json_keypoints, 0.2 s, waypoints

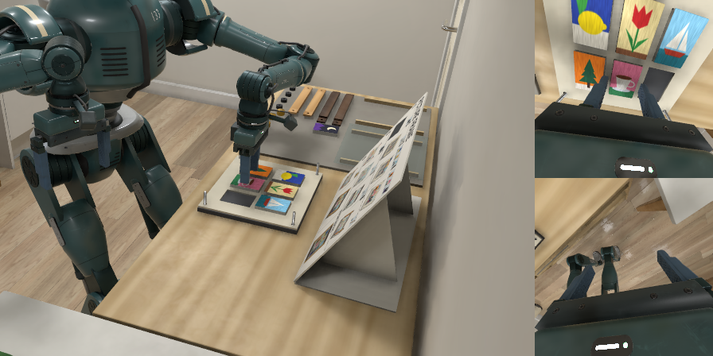R 327 -302 975, 0 -1 -100, 0 -100 1, 110. L 404 90 851, 0 0 -100, 39 -92 0, 54. Base. Camera 1136 -782 1504, -53 68 -51, 76 64 7
{"right": {"points": [326.9, -301.4, 1095.0, 327.2, -237.4, 974.4, 327.1, -367.4, 975.6]}, "left": {"points": [404.1, 89.8, 971.3, 418.7, 55.9, 851.3, 389.9, 123.8, 851.3]}, "base": [0.0, 0.0, 0.000]}

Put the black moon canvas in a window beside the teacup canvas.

{"right": {"points": [326.8, -301.3, 1095.1, 327.0, -237.4, 974.5, 327.0, -367.3, 975.7]}, "left": {"points": [401.1, 112.5, 1002.3, 417.0, 75.5, 881.9, 384.6, 151.6, 882.7]}, "base": [-0.2, 0.0, 0.000]}
